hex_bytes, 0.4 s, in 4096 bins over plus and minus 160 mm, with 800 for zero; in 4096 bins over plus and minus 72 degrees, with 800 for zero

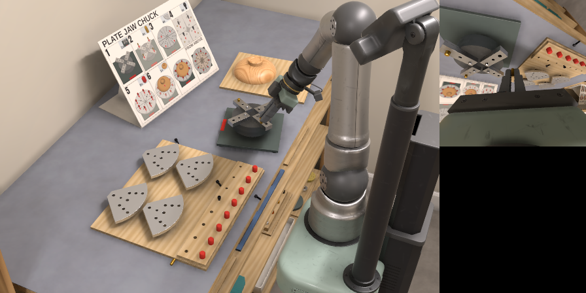R 135 1083 1415, -55 83 -6, 9 -1 -100, 7. Base. Camera 1205, 0 65 76, 100 0 0

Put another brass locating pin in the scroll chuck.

9446E68177D47247ADFFF800800800
